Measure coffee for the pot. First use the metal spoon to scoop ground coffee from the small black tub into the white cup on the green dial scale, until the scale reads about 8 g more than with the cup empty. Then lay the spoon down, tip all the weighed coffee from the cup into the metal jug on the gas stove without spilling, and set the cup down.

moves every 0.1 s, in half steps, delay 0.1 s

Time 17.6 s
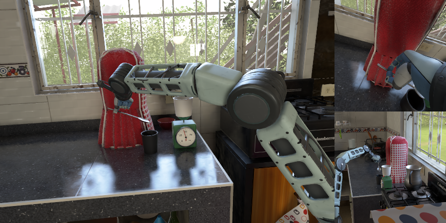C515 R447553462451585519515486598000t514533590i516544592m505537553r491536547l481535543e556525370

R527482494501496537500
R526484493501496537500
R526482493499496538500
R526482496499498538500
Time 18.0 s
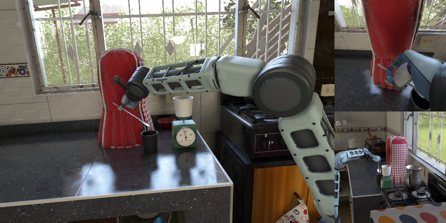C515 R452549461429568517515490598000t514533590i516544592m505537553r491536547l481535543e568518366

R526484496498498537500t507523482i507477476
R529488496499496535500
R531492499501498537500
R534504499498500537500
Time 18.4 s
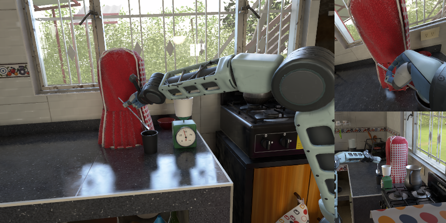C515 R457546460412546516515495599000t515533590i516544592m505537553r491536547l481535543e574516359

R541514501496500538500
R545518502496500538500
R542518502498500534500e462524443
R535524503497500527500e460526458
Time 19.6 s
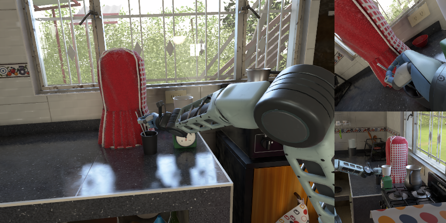C515 R467564461404522515515501599000t515533590i516544592m505537553r491536547l481535543e559525342

R489508499503500468500
R490508498503500468500
R492506497503500470500
R487502498503500470500
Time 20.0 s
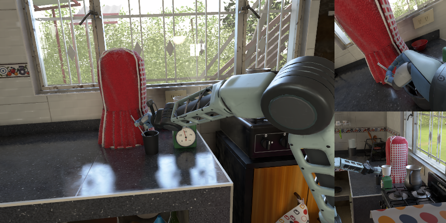C515 R464567461411544516515495599000t515533590i516544592m505537553r491536547l481535543e565521349

R482494498503500470500
R480488496502500472500
R478488496503500470500
R478492496503500470500
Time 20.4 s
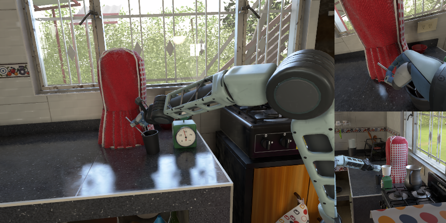C515 R460567461423562517514490599000t515533590i516544592m505537553r491536547l481535543e570518359

R476496494503498470500
R479500495503498470500e488506532
R480502496502500469500
R480504496502500469500
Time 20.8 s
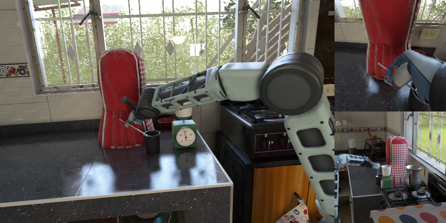C515 R455568460439577518510485598000t515533590i516544592m505537553r491536547l481535543e567519366

R480508496505500469500
R483508496505500469500
R486508496503500470500t505523483i507477476
R487504498503500470500
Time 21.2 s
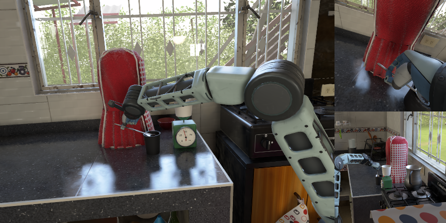C515 R451570459459589520506481598000t515533590i516544592m505537553r491536547l481535543e559523368

R487502498503500470500
R485498498503500468500
R480494496505500466500
R479490497503500465500
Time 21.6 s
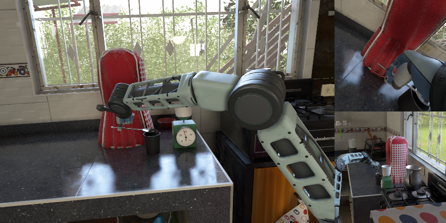C515 R448571459482596523501477597000t515533590i516544592m505537553r491536547l481535543e550529371

R478486496503500465500
R480488496503500473500
R487490498502500482500
hold
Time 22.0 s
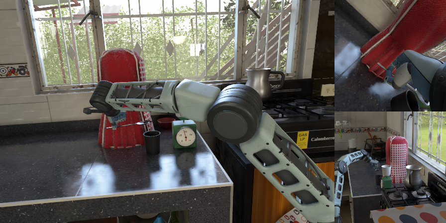C515 R444569459502597524496476597000t515533590i516544592m505537553r491536547l481535543e540537374

hold
hold
hold
hold
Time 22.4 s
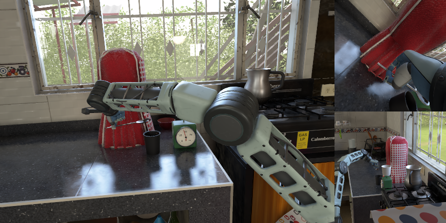C515 R444569459503597524496476597000t515533590i516544592m505537553r491536547l481535543e540538374

hold
hold
R503494497
R507486496500498500500
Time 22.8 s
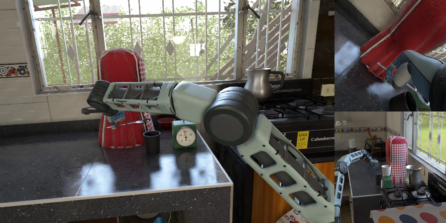C515 R444569459503597524496476597000t515533590i516544592m505537553r491536547l481535543e540538374

R514476498500496500500
R524460500499490499500
R534446499499486499500
R548430497499482499500
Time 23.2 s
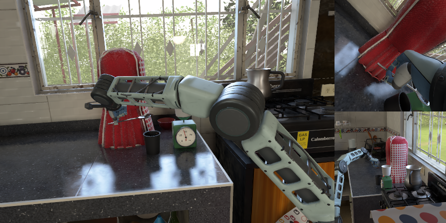C515 R449562459502597524489476597000t515533590i516544592m505537553r491536547l481535543e546533374

R558424496499478499500
R567426497497474500500
R571432498497472500500
R579438499497468497500
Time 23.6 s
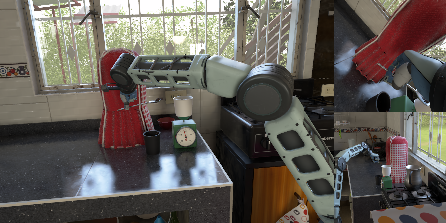C515 R462546459498597522471478593000t515533590i516544592m505537553r491536547l481535543e564521373

R584448498497466497500
R587460498497466497500
R585474496497466497500
R577490496497470497500
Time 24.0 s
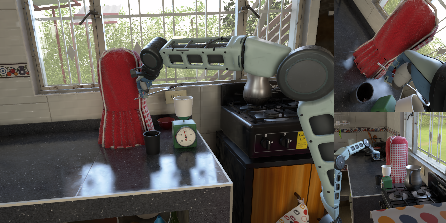C515 R480538458495598520448480583000t515533590i516544592m505537553r491536547l481535543e586512373

R567500497499474499500
R547506498499482499500
R531508499499488499500
hold
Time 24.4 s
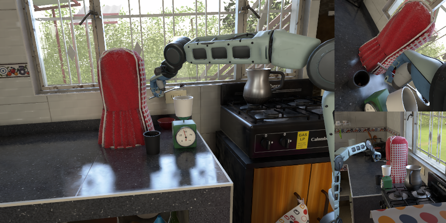C515 R491540458493598518436482574000t515533590i516544592m505537553r491536547l481535543e598509371

R506498497
Rt504523484i507477475
hold
hold
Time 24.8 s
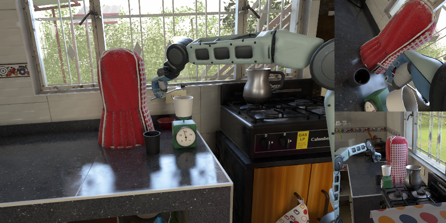C515 R491540458493598518435482574000t515533590i516544592m505537553r491536547l481535543e598509371

hold
hold
hold
R503494500495500507500
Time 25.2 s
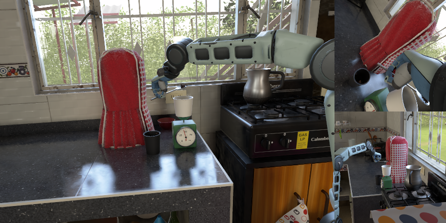C515 R491540458493598518435482574000t515533590i516544592m505537553r491536547l481535543e598509371

R503490500489500512500
R503484500483502520500
R503480500479502527500
R503478500479502530500
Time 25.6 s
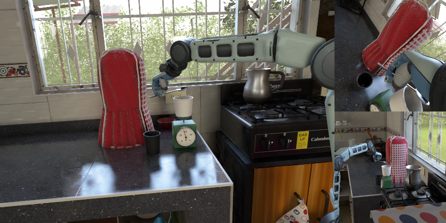C515 R491537458479598506439482577000t515533590i516544592m505537553r491536547l481535543e600509372

R504480502479502530500
R507478502477500528500
R510474505477500528500
R514472506479500530500
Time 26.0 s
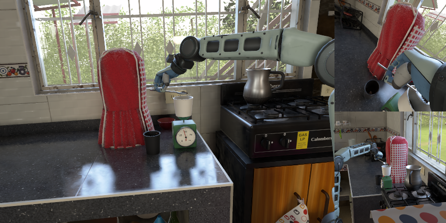C515 R491533458458590491443482581000t515533590i516544592m505537553r491536547l481535543e603509372

R516470509479500530500
R518466511477500531500
R518468511477500531500
R521470511479500530500
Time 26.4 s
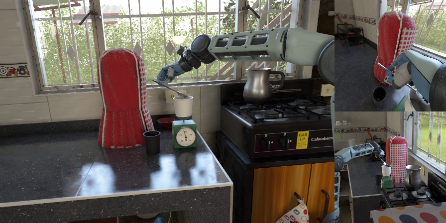C515 R493526460439575477448483583000t515533590i516544592m505537553r491536547l481535543e606508372

R522472513479500530500
R526472514477500531500
R529472517477500531500
R529474517479500530500
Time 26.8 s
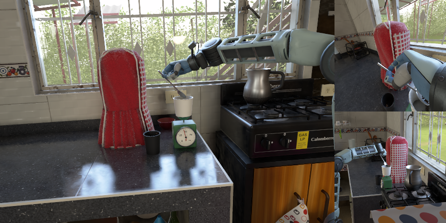C515 R498520463424555466451486586000t515533590i516544592m505537553r491536547l481535543e608508373

R527476516480500531500
R529478517479500530500
R530480519479500530500
R531486520479500530500
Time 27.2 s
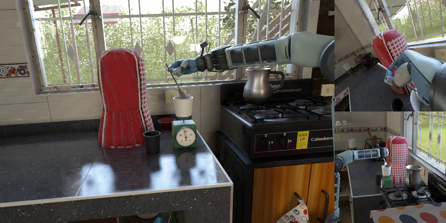C515 R504515467414530459454489588000t515533590i516544592m505537553r491536547l481535543e609508374

R533488519479500530500
R533490519479500530500
R533490522479500530500
R533494522479500530500
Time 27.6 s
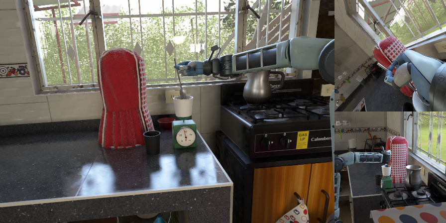C515 R510512472410503456456494590000t515533590i516544592m505537553r491536547l481535543e608508375

R533498522477500531500
R531502520477500531500
R533506519477500531500
R534506520479500530500
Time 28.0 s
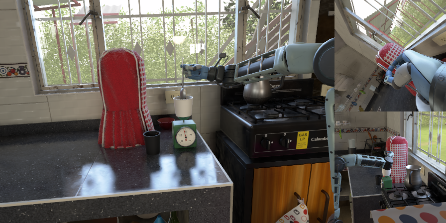C515 R517512477413474458457499590000t515533590i516544592m505537553r491536547l481535543e607509377

R531506520480500529500
R525506516483500523500
R519502510489500518500
R511498503495500510500
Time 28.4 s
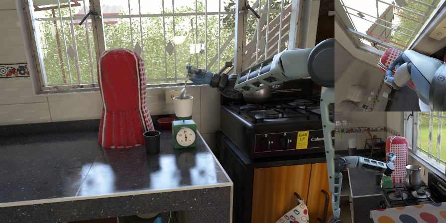C515 R523513481419454463457502590000t515533590i516544592m505537553r491536547l481535543e605509379

R506498500
R503498497499500501500i507476474
hold
hold
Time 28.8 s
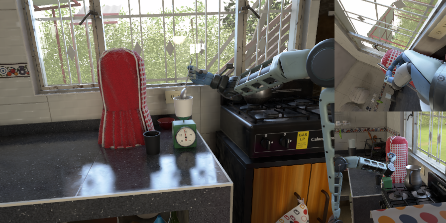C515 R523513481420452463457503590000t515533590i516544592m505537553r491536547l481535543e605509379

R499496496503500497500
R493494493506502492500
R487494485511502485500
R481492479515502481500
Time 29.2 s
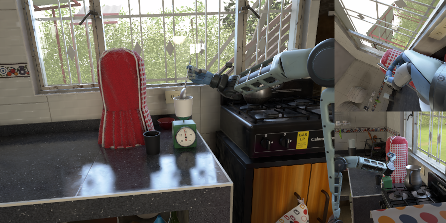C515 R521513480417459462458502591000t515533590i516544592m505537553r491536547l481535543e606509378

R476492476520502477500
R472492474523502472500
R470492476523502472500
R472494474523502472500
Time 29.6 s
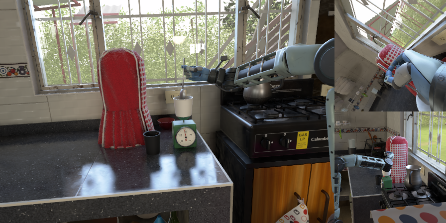C515 R515512475411482459459495591000t515533590i516544592m505537553r491536547l481535543e608509376

R472498474521500470500
R472500474523500469500
R470504476523500469500t503522485
R473506476521500470500
